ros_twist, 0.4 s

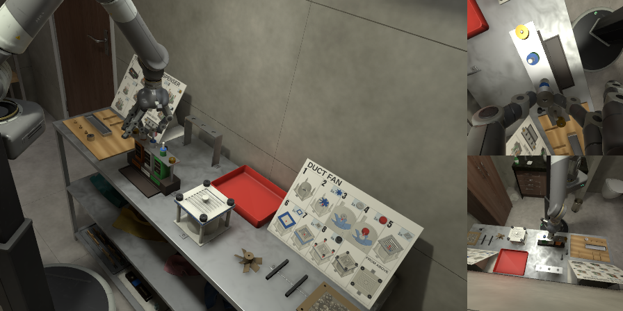R 380 -363 226, -1 0 -100, -45 89 1, 25, tips 0 -25 175, 30 106 172, 0 23 178, -30 101 174. Base. Camera -779 -708 978, 82 2 -57, 11 -99 13

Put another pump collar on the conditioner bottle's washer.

twist: {linear: {x: -0.001, y: 0.000, z: -0.026}, angular: {x: 0.01, y: -0.01, z: 0.01}}
gripper: {position: 0.010}
thumb: {thumb_x: 0.000, thumb_y: 0.000, thumb_z: 0.000}
index: {index_x: 0.000, index_y: 0.000, index_z: 0.000}
middle: {middle_x: 0.000, middle_y: 0.000, middle_z: 0.000}
ring: {ring_x: 0.000, ring_y: 0.000, ring_z: 0.000}
cmd_vel: {linear: {x: 0.000, y: 0.000}, angular: {z: 0.000}}
